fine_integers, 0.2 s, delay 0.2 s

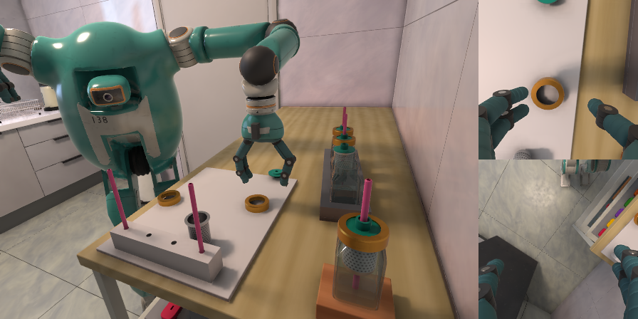R 395 -193 302, 0 0 -100, 0 100 0, 126, tips 0 -75 146, 12 74 147, -12 74 147. L 489 344 79, 0 0 -100, 65 76 0, 70, tips 0 44 146, 12 -43 146, -12 -43 147. Base. Camera 981 178 337, -90 20 -38, 25 96 -8
39483,-19343,30240,-8,-31414,-10,12610,0,-7489,14558,1152,7364,14674,-1151,7364,14673,48944,34353,7940,10918,29443,66,7015,0,4420,14555,1151,-4313,14637,-1151,-4296,14676,0,0,0

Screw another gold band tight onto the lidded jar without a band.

39467,-19326,30248,-3,-31418,-17,12610,0,-7487,14560,1151,7360,14675,-1152,7360,14675,48916,32252,4535,9696,29907,76,7051,0,4452,14555,1151,-4350,14638,-1151,-4333,14677,-6,0,0
